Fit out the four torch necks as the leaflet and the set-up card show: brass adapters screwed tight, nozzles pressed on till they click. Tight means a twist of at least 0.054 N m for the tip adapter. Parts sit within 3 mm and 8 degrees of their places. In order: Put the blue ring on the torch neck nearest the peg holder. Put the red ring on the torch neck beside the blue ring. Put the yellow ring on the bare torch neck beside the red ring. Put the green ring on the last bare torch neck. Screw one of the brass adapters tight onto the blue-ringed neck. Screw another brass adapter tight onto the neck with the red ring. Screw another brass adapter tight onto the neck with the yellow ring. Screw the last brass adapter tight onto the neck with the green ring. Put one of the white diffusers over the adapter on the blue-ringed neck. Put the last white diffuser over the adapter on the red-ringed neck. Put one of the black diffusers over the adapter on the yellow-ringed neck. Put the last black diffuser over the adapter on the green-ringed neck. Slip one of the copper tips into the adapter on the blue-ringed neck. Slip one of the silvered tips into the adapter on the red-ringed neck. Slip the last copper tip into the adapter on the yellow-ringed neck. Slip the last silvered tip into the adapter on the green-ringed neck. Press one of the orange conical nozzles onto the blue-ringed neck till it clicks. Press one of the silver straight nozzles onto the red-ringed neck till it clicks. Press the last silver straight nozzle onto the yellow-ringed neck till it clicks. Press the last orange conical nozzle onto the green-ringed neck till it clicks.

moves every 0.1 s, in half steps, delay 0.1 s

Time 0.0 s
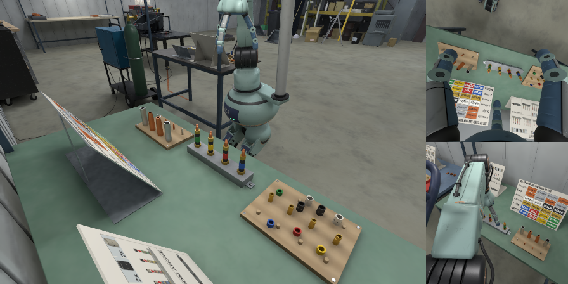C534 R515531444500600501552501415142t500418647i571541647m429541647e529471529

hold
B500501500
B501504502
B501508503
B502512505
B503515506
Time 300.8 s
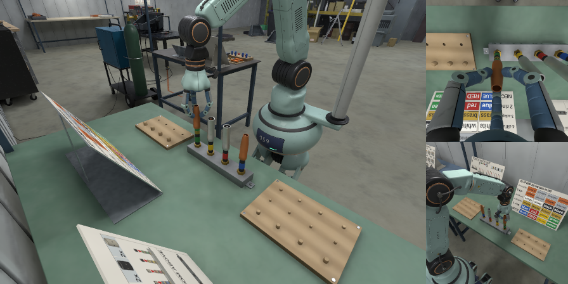C534 R487582417500600500527500404019t500482646i515509646m485508646e552476455

hold
hold
hold
hold
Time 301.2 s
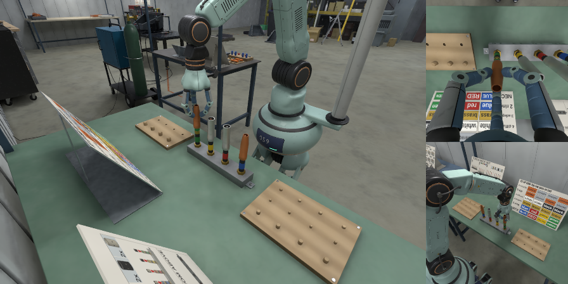C534 R487581417500600500527500404019t500482646i515509646m485508646e552475455

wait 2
R501504502t501519490i478485485m520488487
R502510503t501523487i474483481m525485483
R501512502t501523487i473483481
R500510500t501523487
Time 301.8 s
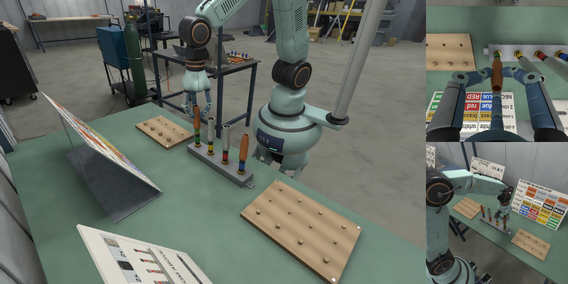C534 R487582418500600500527500404018t500483646i516508646m486508646e552476455

R500508500t501523487i472484480
R500506500
R500506500
R500508500
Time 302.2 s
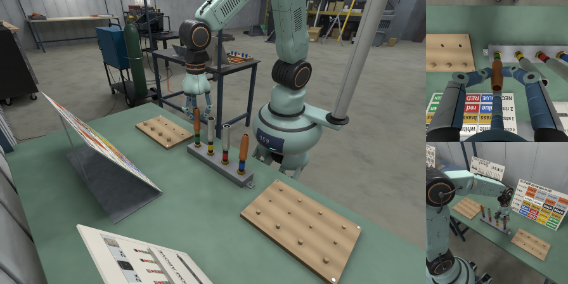C534 R487584418500600500527500404018t500483646i516507646m487508646e551476454

R502510499
R502510499t501522487i472485480m523483483
R499512498
R499512498
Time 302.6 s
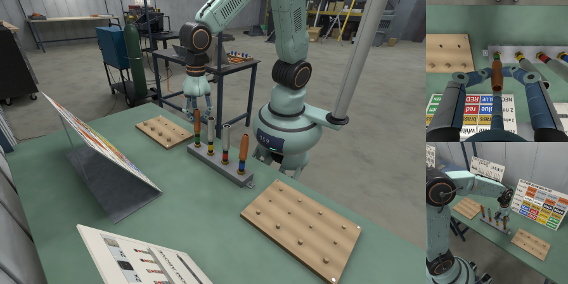C534 R487585418500600500527500404018t500483646i516507646m487509645e551476454

R500512500
R500514500
R500514500
hold
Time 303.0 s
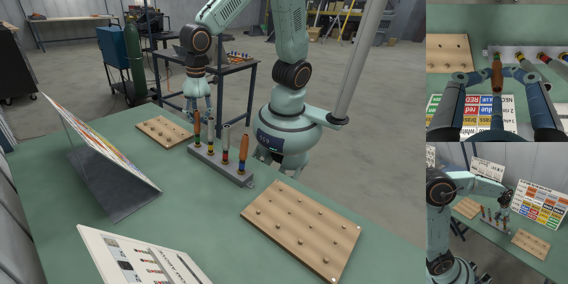C534 R487586417500600500527500404017t500483645i515508645m486508645e550477454

Rt501522487i472486481
Rt501522487
R500508500t501522487
Rt501522488m523483483
hold
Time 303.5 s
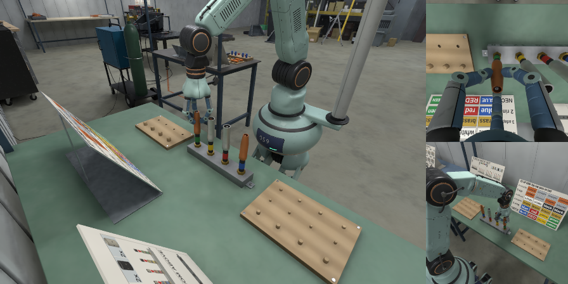C534 R487587417500600500527500404017t500483645i515508645m486508646e550477453

hold
R500500500
R500496500t501522488
R500496500t501522488
Rt501522488
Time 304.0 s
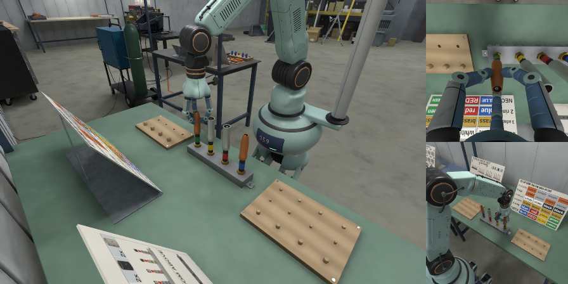C534 R487587417500600500527500404018t500483645i515508646m486508646e550477454

Rt501522487
Rt501522487
Rt501517491i479489487m518486488
Rt500506498i492496497m507495497
Rt500499500i501500500m499500500
Rt500497500i502502500m497501500
Rt500496499i503502499m496502499
hold
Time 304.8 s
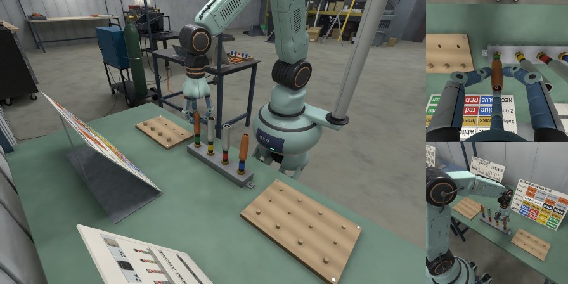C534 R487586417500600500527500404023t500480646i517509646m483509646e550477454

hold
Rt500499501i502501501m498502501
Rt500498501i502501501m498502501
Ri502501501
hold
Ri501501500
Rm499500500
R500496500
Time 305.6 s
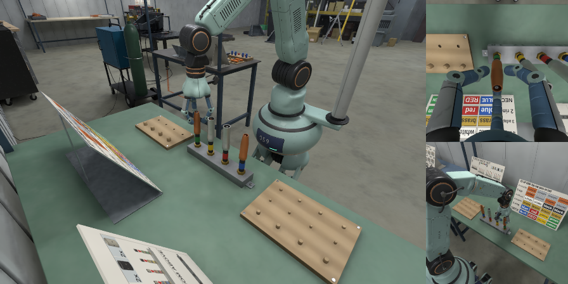C534 R487586417500600500527500404032t500476646i521512646m480512646e550477454

R500476500
R500454500
R501440502
R502430503
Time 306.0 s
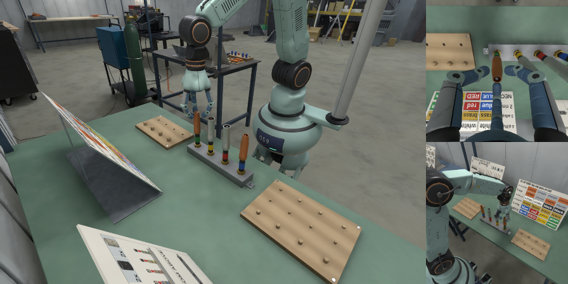C534 R487579417500600500527500404032t500476646i521512646m479512646e552475455

R507424507
R512424514
R522428524
R528438529
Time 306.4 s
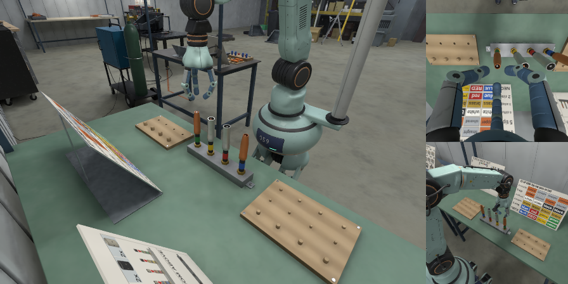C534 R489563420500600500527500404032t500476646i521512646m479512646e560472459

R524456524
R516472516
R509486509
hold
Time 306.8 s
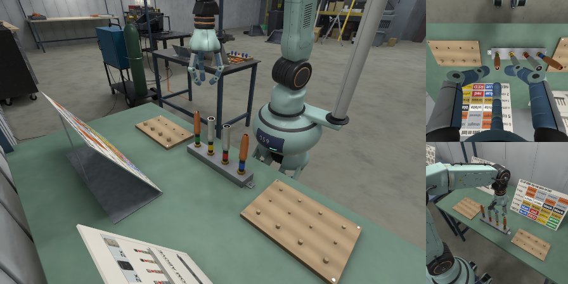C534 R494554424500600500527500404032t500476646i521512646m479512646e568470464

hold
hold
hold
hold
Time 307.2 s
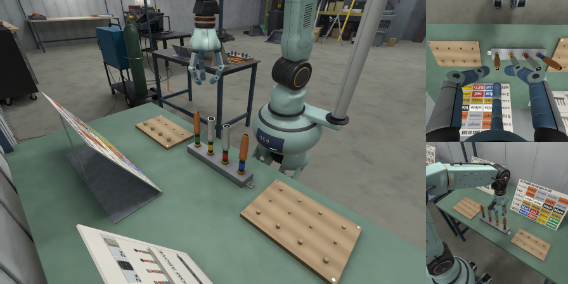C534 R494554425500600500527500404032t500476646i521512646m479512646e568470464

hold
hold
hold
hold
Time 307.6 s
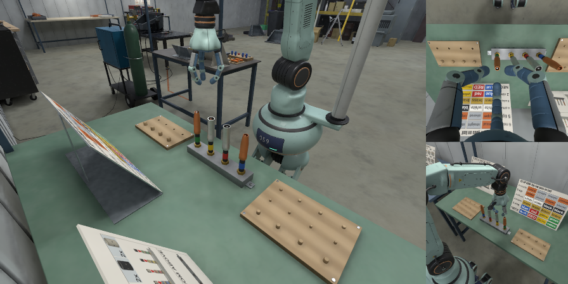C534 R494554425500600500527500404032t500476646i521512646m479512646e568470464

done
